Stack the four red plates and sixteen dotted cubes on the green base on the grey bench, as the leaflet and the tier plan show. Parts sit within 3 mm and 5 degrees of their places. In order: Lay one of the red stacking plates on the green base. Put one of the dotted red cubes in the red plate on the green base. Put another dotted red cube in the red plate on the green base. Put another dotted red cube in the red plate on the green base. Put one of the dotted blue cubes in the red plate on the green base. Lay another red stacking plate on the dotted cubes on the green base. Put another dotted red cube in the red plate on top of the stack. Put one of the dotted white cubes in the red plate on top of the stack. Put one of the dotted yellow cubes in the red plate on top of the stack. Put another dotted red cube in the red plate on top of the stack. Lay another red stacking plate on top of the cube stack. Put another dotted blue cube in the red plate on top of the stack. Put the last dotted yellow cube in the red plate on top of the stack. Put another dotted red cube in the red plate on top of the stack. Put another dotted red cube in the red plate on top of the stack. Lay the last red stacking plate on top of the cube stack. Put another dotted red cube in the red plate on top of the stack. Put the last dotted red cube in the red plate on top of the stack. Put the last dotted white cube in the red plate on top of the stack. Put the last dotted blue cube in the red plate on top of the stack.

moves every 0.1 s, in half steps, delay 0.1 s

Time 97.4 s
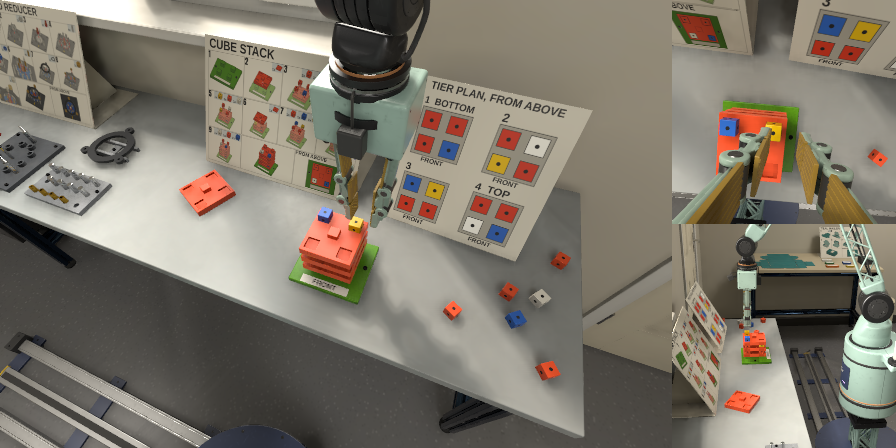C554 R509609338500600501590500455034e467435274

R574542447498524500500
R572548445498524498500
R572550445497526497500
R570552448497526497500
R570550446497524497500
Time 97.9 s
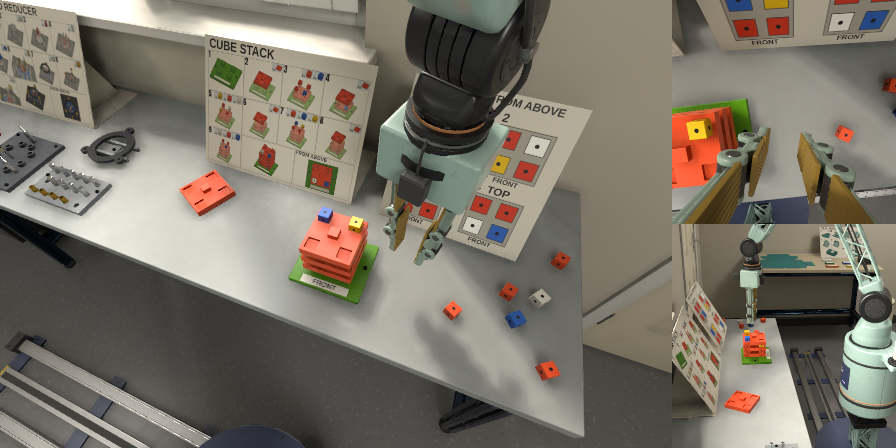C554 R529620324498600501577502436037e483440275

R568552448497522497500
R563550453497520497500
R553546460497518495500
R537540471499514494500
R518530482499508496500
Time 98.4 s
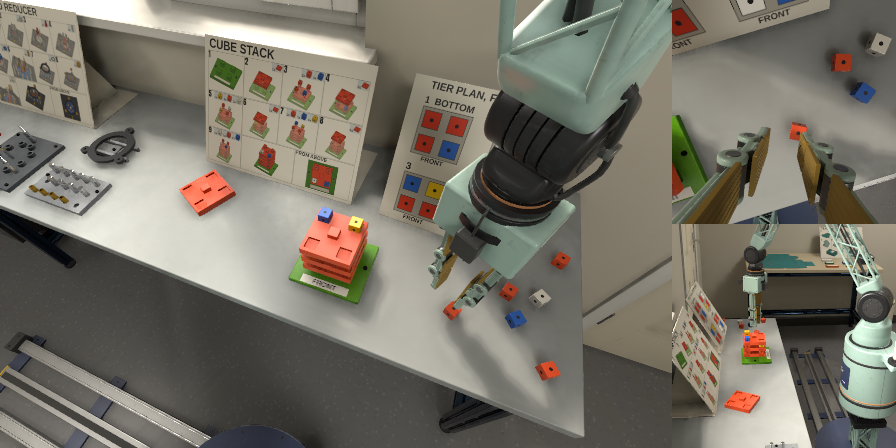C554 R545633312498600501563501422037e499448275

R508516492
hold
hold
R500516500
R500532500
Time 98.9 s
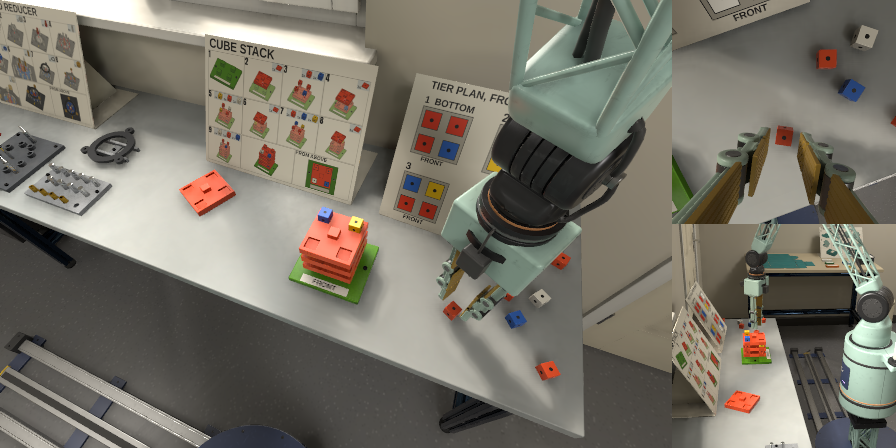C554 R547636310500600500561501421037e502449276

R500538500
R500530500
R500520500
R500512500500500498477
R500504500
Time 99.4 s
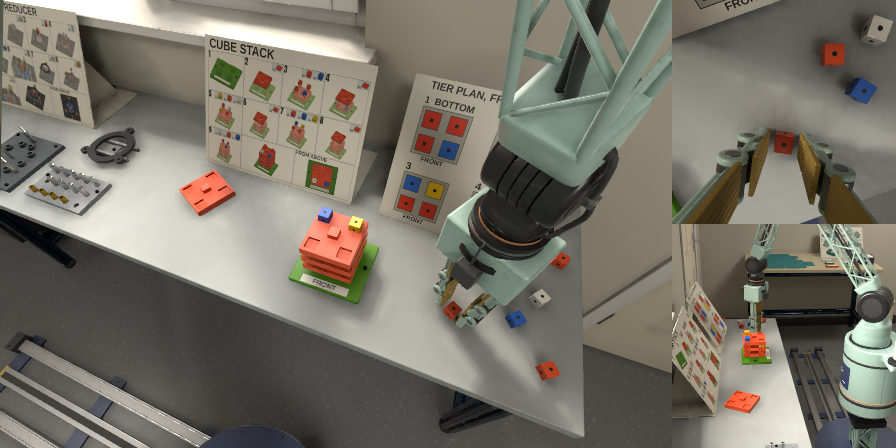C554 R547644310500600500561500421037e506453280

R500504500500500500500
hold
hold
R500500500
hold
